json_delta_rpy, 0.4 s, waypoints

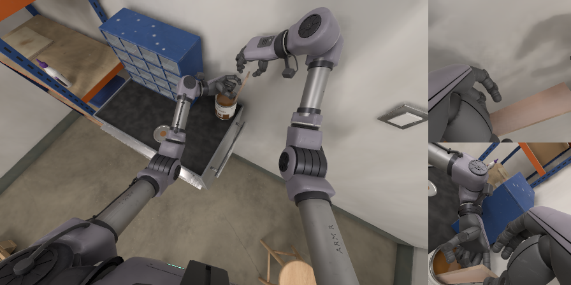R 661 -4 1262, 24 9 -97, 14 98 13, 34, tips 15 22 124, 23 71 125, 5 71 125, -13 71 122, -33 72 109. L 668 16 1148, -16 -98 -14, -97 13 20, 33, tips 16 -14 111, 24 -80 112, 5 -44 74, -11 -40 66, -27 -37 59. Base. Camera 214 13 1669, 35 9 -93, 24 -97 0

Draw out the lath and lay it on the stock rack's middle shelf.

{"right": {"position": {"x": 4.1, "y": -0.7, "z": -33.7}, "rotation": {"roll": 2.3, "pitch": -2.6, "yaw": 3.1}, "grip": 0.36, "thumb": {"thumb_x": 0.1, "thumb_y": 0.4, "thumb_z": -0.3}, "index": {"index_x": -0.1, "index_y": -0.8, "index_z": 0.0}, "middle": {"middle_x": 0.0, "middle_y": 0.3, "middle_z": 0.0}, "ring": {"ring_x": -0.2, "ring_y": 0.2, "ring_z": 0.0}, "little": {"little_x": -0.2, "little_y": 0.0, "little_z": 0.0}}, "left": {"position": {"x": 2.1, "y": -9.3, "z": -9.8}, "rotation": {"roll": 9.5, "pitch": -3.9, "yaw": 3.4}, "thumb": {"thumb_x": 0.0, "thumb_y": 0.1, "thumb_z": 0.4}, "index": {"index_x": 0.7, "index_y": -0.3, "index_z": -0.1}, "middle": {"middle_x": 0.0, "middle_y": -0.4, "middle_z": -0.4}, "ring": {"ring_x": -0.4, "ring_y": -0.1, "ring_z": -0.7}, "little": {"little_x": -0.3, "little_y": 0.1, "little_z": 0.1}}, "base": {"forward": 0.0, "left": 0.2, "turn_left": 0.0}}
